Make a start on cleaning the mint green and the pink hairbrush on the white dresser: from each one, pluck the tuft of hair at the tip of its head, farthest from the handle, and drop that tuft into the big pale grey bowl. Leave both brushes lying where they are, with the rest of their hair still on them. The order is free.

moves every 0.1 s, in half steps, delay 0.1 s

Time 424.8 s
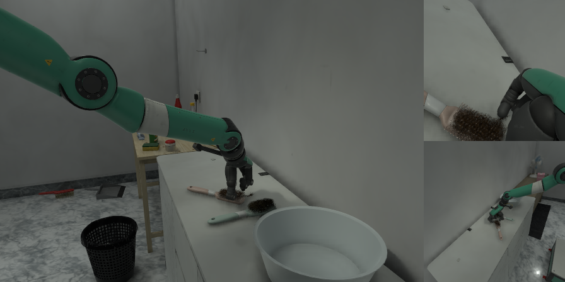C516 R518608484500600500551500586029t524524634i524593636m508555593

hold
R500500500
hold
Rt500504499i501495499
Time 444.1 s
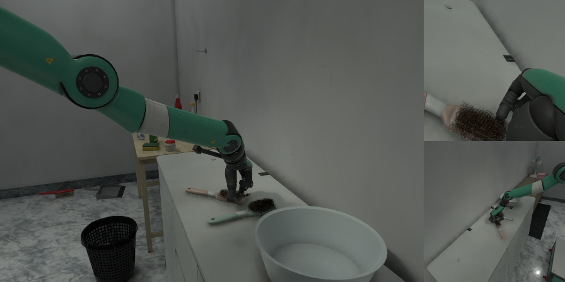C516 R518609483500600500550500586019t524530633i525586634m509554591

Rt500502500m500500498
Rt500502500i500498500
hold
Rt500503500i500497500
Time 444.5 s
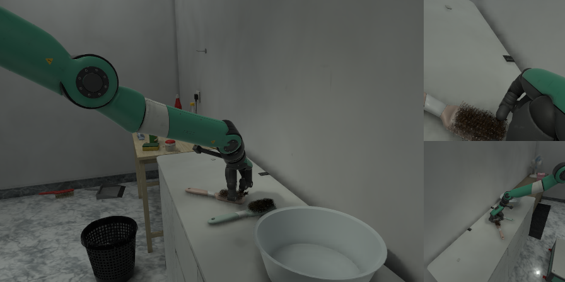C516 R518609483500600500550500586017t524532632i526584634m509554588

R500500500
hold
Rt500503500i500497500
hold
R500500500
R498502500t501503499m500500499
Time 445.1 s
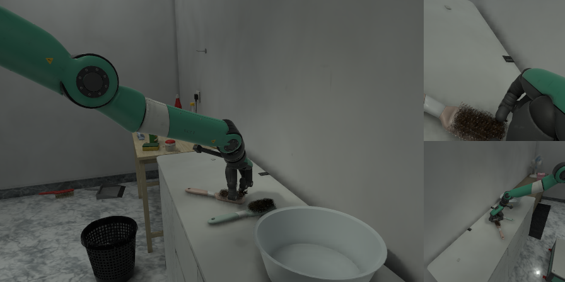C516 R518609483500600500550500586014t524533633i526582635m509554588

Rt501503499i501498499
Rt501503500i501497499m500500499
Rt500503500m500500498
Ri500498500
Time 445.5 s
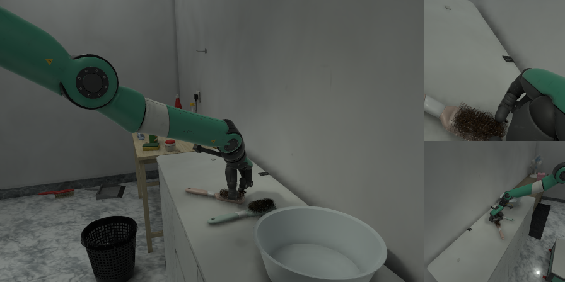C516 R518608483500600500550500586011t524536632i526581634m509554587

Rm500500498
Ri500498500
Rm500500501
Rt501503500m500500502
R498502500
hold
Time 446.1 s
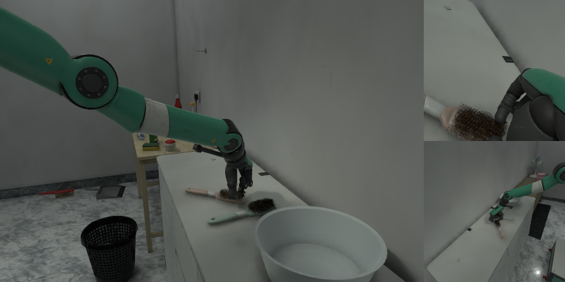C516 R518608483500600500550500586010t524536632i526579634m509554586

Ri500498500m500500501
hold
hold
Rt500502500i500498500
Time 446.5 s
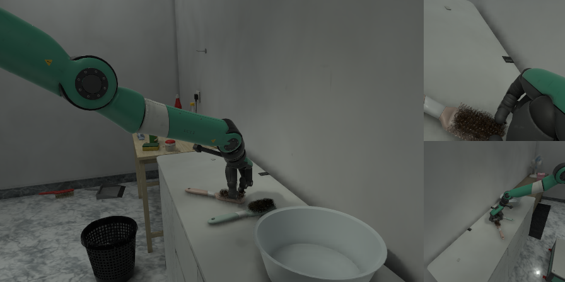C516 R518608484500600500550500586008t524538632i526578634m509554588

hold
Rt500502500
Rt500503500i500497499
hold
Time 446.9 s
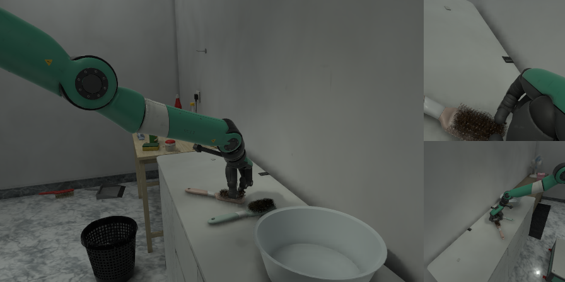C516 R518608484500600500550500586007t524539632i526578635m509554588

Rt501503500i501496499m500500499
Rt501504499
Ri501496499m500500498
Rt501504499i501496499
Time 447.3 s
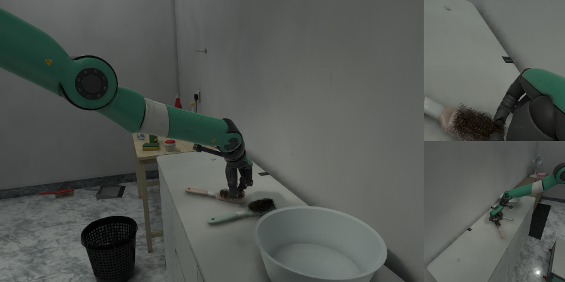C516 R518608484500600500550500586003t524541632i527575634m509554587

R498502498t500504499i500496499
Rt500504499i500496499m500500499
Rt500504500i500495499
Rt501504500i501495499m500500498
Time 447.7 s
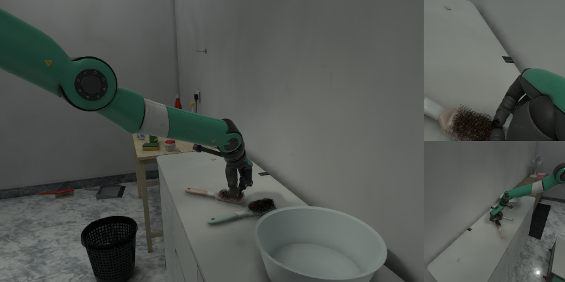C516 R518608483500600500550500586000t525546630i527571633m509554585

Rt500503500m500500497
Ri500497500m500500496
Rt500500501i500500501m500500496
R498500500t499496503i499503503m500501498
